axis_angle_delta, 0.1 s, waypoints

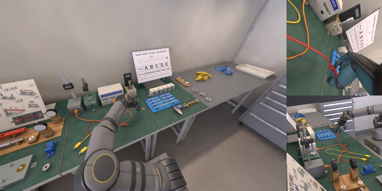R 458 -56 84, -22 -36 -91, 85 -53 0, 4, tips 15 27 90, 15 49 92, 5 37 55. Base. Camera 17 123 595, 71 -33 -63, -42 -91 0

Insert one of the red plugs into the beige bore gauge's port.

position: 0.0 -0.1 0.0; rotation: -0.17 -0.29 -0.94 0.1; gripper: 0.0; thumb: 0.0 0.3 -0.1; index: 0.0 -0.3 -0.1; middle: 0.0 0.0 -0.1
base: 3.2 -7.7 0.1
